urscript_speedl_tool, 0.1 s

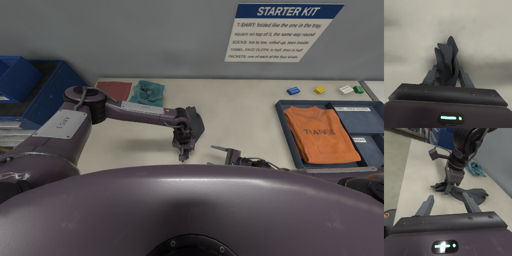R 93 599 157, -83 39 40, 24 -40 89, 71. L -40 702 223, 0 100 0, -99 0 16, 50. Base. Head 0 63. Camera 714, 0 89 45, 100 0 0

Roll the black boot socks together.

speedl(in_tool([0.000, 0.000, 0.000, 0.00, 0.00, 0.00]), a=5) # right
rq_move(90) # right
speedl(in_tool([-0.007, 0.003, -0.001, -0.01, -0.03, 0.06]), a=5) # left
rq_move(166) # left
set_base([0.000, 0.000, 0.00])
set_head([0.00, 0.00])
